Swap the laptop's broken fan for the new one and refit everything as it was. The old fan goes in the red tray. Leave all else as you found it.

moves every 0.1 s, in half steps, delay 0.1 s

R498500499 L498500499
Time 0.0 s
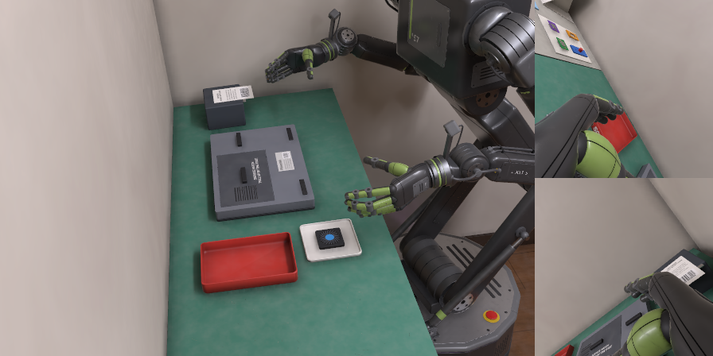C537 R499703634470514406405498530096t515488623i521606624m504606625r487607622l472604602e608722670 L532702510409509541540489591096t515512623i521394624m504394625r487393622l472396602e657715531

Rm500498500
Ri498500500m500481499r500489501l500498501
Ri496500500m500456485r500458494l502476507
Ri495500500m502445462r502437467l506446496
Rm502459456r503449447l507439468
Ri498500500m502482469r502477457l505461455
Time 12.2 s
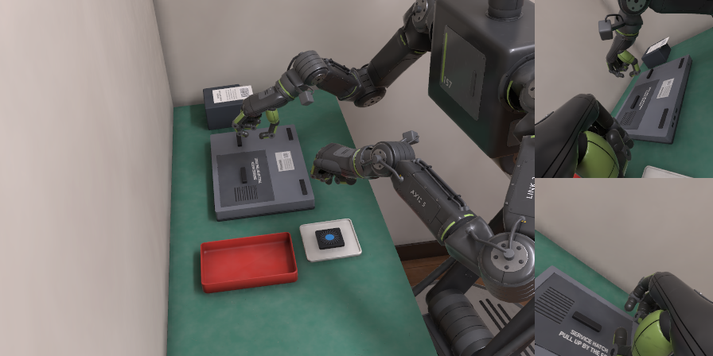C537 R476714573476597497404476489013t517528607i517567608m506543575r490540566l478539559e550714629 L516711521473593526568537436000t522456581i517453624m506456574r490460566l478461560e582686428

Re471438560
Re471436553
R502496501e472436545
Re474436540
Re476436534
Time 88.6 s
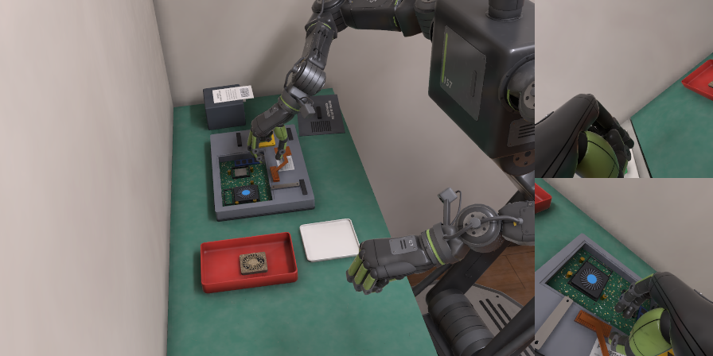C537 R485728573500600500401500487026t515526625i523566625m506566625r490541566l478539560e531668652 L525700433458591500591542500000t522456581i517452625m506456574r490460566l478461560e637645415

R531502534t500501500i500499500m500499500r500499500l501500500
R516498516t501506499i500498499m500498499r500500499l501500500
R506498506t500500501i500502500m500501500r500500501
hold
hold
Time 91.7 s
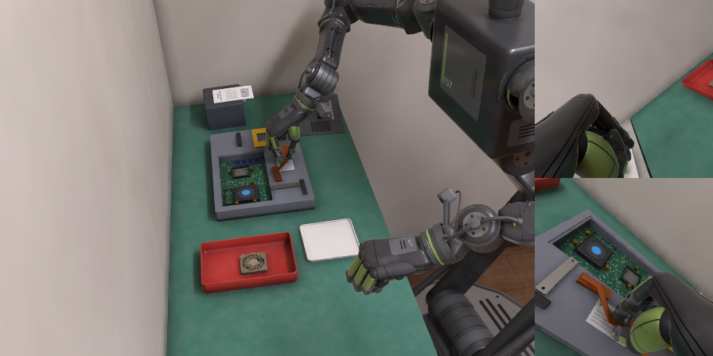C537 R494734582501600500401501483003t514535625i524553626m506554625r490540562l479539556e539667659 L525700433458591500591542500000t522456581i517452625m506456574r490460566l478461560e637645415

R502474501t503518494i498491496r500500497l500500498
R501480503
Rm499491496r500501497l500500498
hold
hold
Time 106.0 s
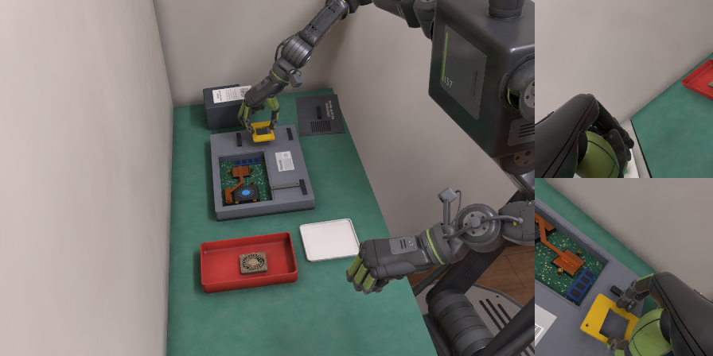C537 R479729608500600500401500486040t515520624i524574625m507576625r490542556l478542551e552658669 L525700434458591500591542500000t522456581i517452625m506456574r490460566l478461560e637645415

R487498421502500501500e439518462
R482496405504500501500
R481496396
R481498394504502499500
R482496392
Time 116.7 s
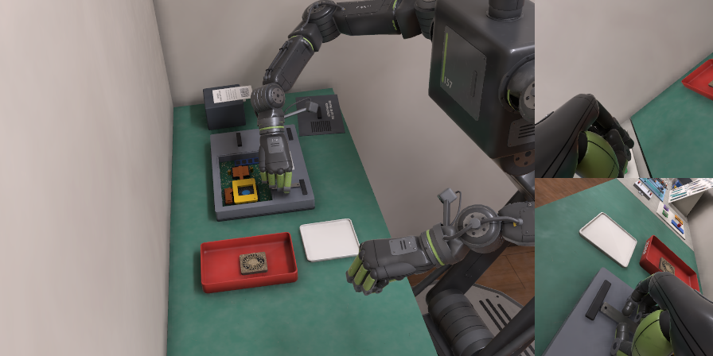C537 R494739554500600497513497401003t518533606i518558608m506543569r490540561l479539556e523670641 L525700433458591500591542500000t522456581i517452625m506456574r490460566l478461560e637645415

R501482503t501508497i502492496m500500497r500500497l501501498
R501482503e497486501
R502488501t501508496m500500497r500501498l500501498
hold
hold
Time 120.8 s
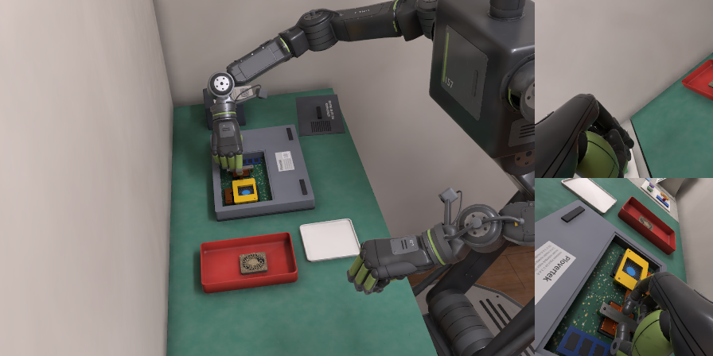C537 R464742578505600498509497400004t518534605i519559607m506545562r490542556l478542551e519673634 L525700433457591500591543500000t522456581i517452625m506456574r490460566l478461560e637645415

R504492501
hold
hold
Rt500504498i500496498
R502494501t501500500i500500499
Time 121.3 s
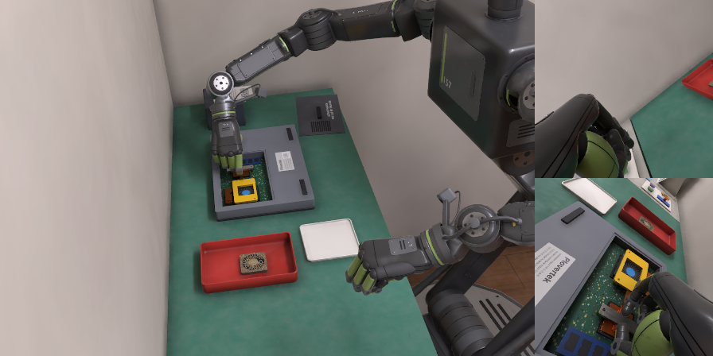C537 R464741578505600498509498400003t517533607i519558608m506545562r490542556l478542551e520673635 L524700433458591500591542500000t522456581i517452625m506456574r490460566l478461560e637645415

Rt500498500i500502500
Rt500495500i500504500
Rt499493500i499509500m500499503r500499502l500499501
Rt500496500m500499506r500497503l500499504
Rm500500507r500499506l500499503
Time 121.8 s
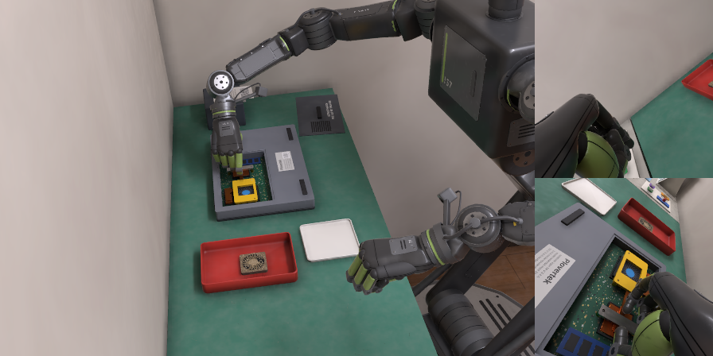C537 R464741578505600498509498400012t517528607i518564608m506545564r490541557l478541552e520672635 L525700433458591500591542500000t522456581i517452625m506456574r490460566l478461560e637645415

Ri499501500m500500506r500499504l501499505
Rm500500505r500500503l500500503
Rm500499504r500500502l500500503
R501492503m500499503r500500502l500500502
R501482503r500500502
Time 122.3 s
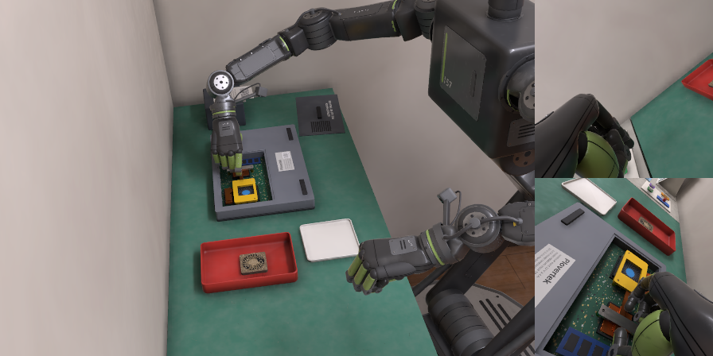C537 R464741578505600498509498400013t518527607i517567608m506544573r490540563l478540558e520672635 L525700433458591500591542500000t522456581i517452625m506456574r490460566l478461560e637645415

R502468501m500500501r500500502
R502458501r500500502e497476508
R502460501l501499501
R502468501
R501480503
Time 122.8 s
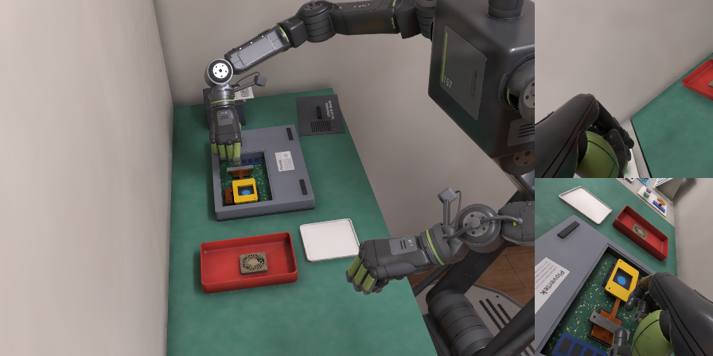C537 R464733578505600498509498400013t518527607i517567608m506543574r490540566l478540559e520668637 L525700433458591500591542500000t522456581i517452625m506456574r490460566l478461560e637645415

hold
R502496501
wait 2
Rt500499501i500501502m500500501
Rt500494509i499509511m499501512
Rt500480517i501522517m498513534
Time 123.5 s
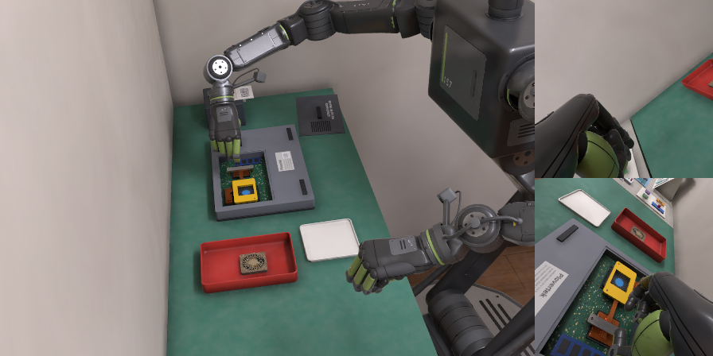C537 R464731578505600498509498400014t518527607i517568610m506543575r490540566l479539560e520667637 L525700433458591500591542500000t522456581i517452625m506456574r490460566l478461560e637645415

Rt499469516i503533513m499544547
Rt500468507i506527505m501558537
Rt498480499i506514499m502547516
Rt498491498i504504499m502525502
hold
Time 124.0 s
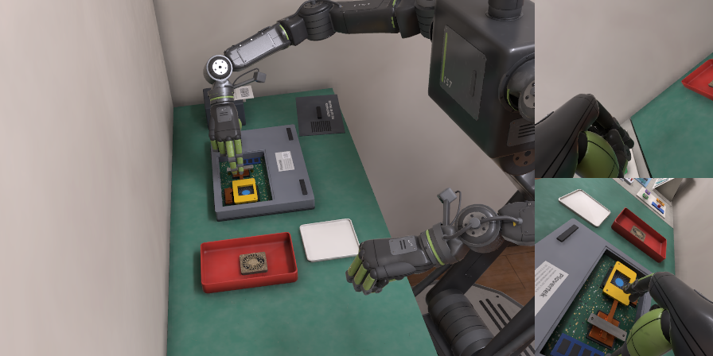C537 R464731578505600498509498400096t517490624i523603625m506601626r490540566l479539560e520667637 L525700433458591500591542500000t522456581i517452625m506456574r490460566l478461560e637645415

Rm500504499
R502490501t500511501i500490500m500491499
R502474501t500516502i500488501m500489500
R504458506499502502500t500515501i500488500m500488500
R512450515499510502500t500512500i500489500m500488500
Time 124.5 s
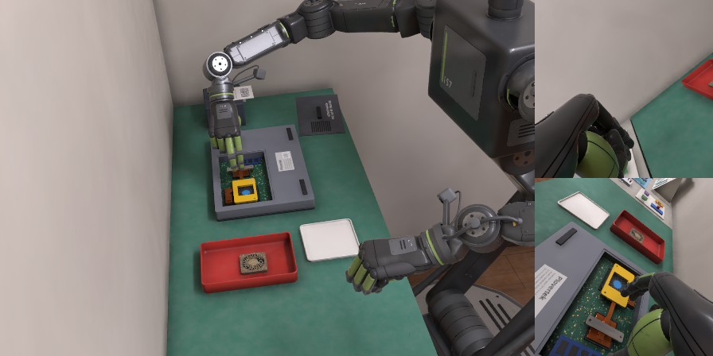C537 R464727578505600498509498400081t515500625i523594625m506597625r490540566l479539560e520666638 L524700433458591500591542500000t522456581i517452625m506456574r490460566l478461560e637645415

R516452520500518500500t500510500i500488500m500488500
R518468521500528500500t500513500i500488500m500488500
R516484520500536500500t500511500i500488500m500488500
R517492523500538500500t500510500i500488500m500488500e534482543
R519494524502538501500t500509500i500488500m500488500
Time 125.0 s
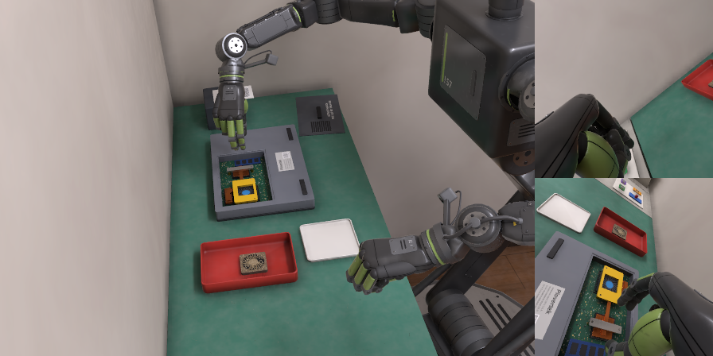C537 R468719583505600498485499401045t515517625i523576626m506578625r490540566l479539560e527661648 L525700433458591500591542500000t522456581i517452625m506456574r490460566l478461560e637645415

R522494527501538503500t500509500i500494500m500495500
R522496527499538502500t500504500i500496500m500495500
R522496527500538500500t500500499m500499500
R523496527500536500500t500504499i500496499m500496499r500500499l500500499
R522496527500536500500t500503499i500499499m500499499r500501500l500501500
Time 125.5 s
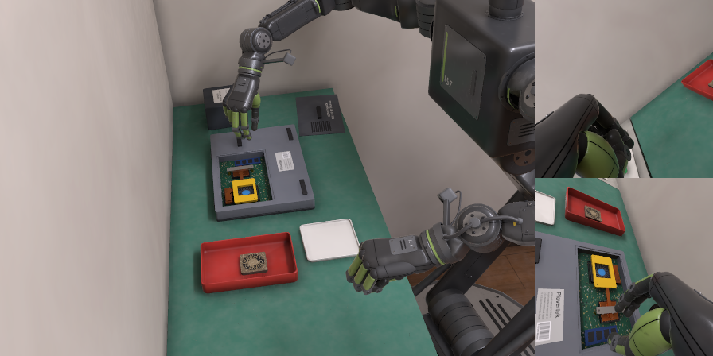C537 R474718590503600498452500412028t515525624i523566626m506568625r490540566l479539560e537657659 L525700433458591500591542500000t522456581i517452625m506456574r490460566l478461560e637645415

R522496527502538501500t500508499i500497499m500497499r500500499l500500499
R523496527502538501500t501511497i499496499m500495498r500500497l500500497
R522496527500538500500t501512497i499495499m500495498r500500497l501500497
R522498527500538500500t499494501i500503501m500501501r500500502l500500501
R523498527502538501500r500500502l500500502
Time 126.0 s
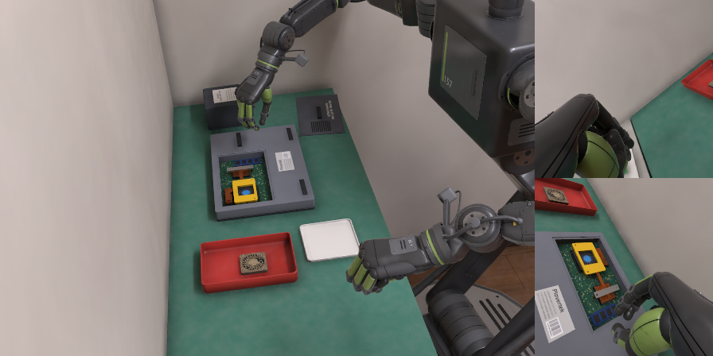C537 R479718597502600498424500434009t516538621i523561624m506562623r490540563l479539557e548655666 L525700433458591500591542500000t522456581i517452625m506456574r490460566l478461560e637645415

R523498527502538501500i501505501r500500502
R521496526499538502500r500500501l500500501
R521496526500538500500
R522496527502538501500
R523498527502538501500
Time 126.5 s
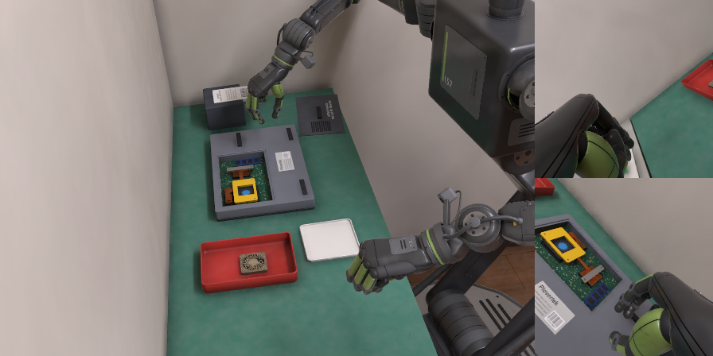C537 R485717604501600499406500465024t515527624i524566625m506566625r490540566l479539559e555654670 L525700434458591500591542500000t522456581i517452625m506456574r490460566l478461560e637645415

R524500529500536500500
R529500538500532500500
R542500550502524501500
R557500568e586484526
R567502582e616482525
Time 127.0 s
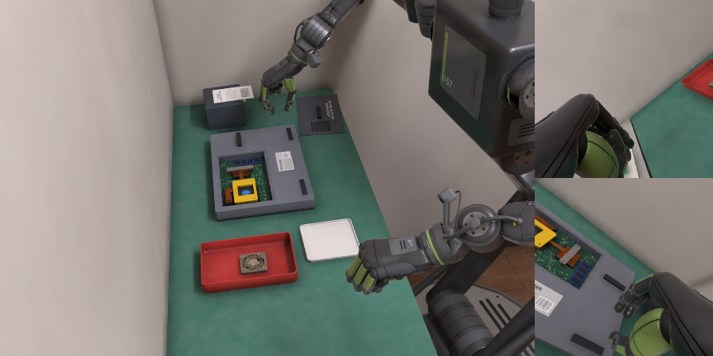C537 R493718615500600500400500492024t515527624i524566625m506566625r490540566l479539559e564652674 L525700433458591500591542500000t522456581i517452625m506456574r490460566l478461560e637645415

R569502587
R569504587
R569506587
R565512582501500498500e600470486
R554528569e568476486
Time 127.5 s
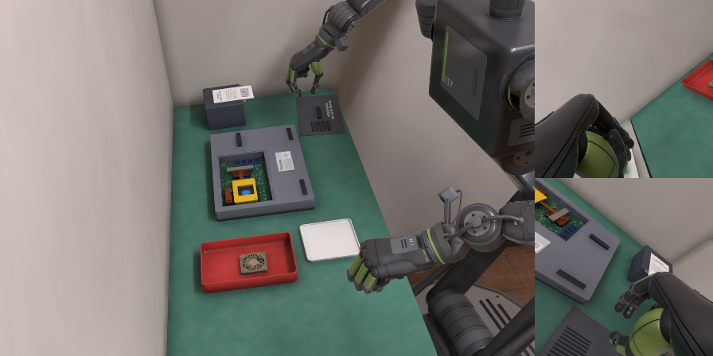C537 R510719636499600500400499492024t515527624i524566625m506566625r490540566l479539559e596645676 L525700434458591500591542500000t522456581i517452625m506456574r490460566l478461560e637645415

R539544552e535488491
R525556532e507504498
R511558517e492520504
R502550507e492526506
R500534500
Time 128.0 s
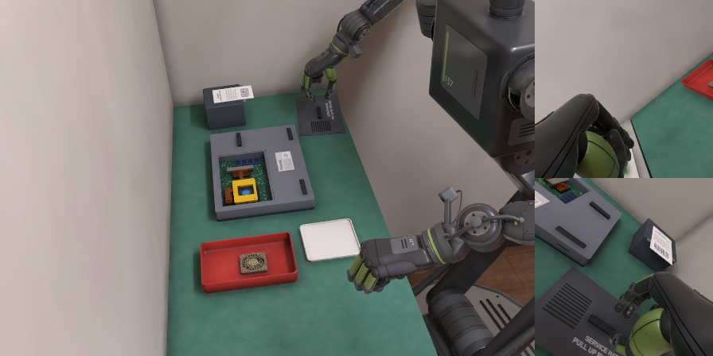C537 R520730648500600500400500492024t515527624i524566625m506566625r490540566l479539559e605643674 L525700434458591500591542500000t522456581i517452625m506456574r490460566l478461560e637645415

R501516498
hold
R498498499
hold
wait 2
R498500499
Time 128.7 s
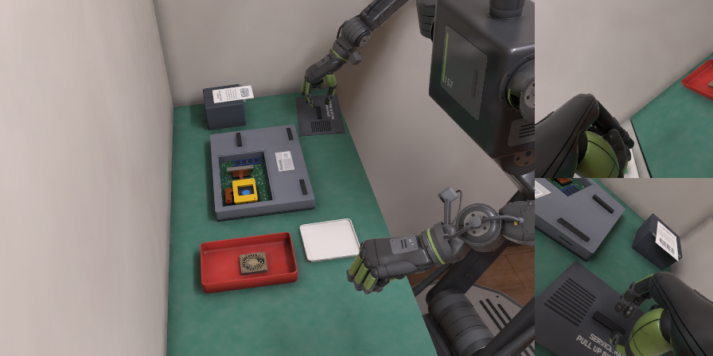C537 R520735648500600500400500492024t515527624i524566625m506566625r490540566l479539559e604647675 L525700434458591500591542500000t522456581i517452625m506456574r490460566l478461560e637645415

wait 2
R494510498500504500500
R491522497498508499500
R491524497
R494522498500502500500
R498520499
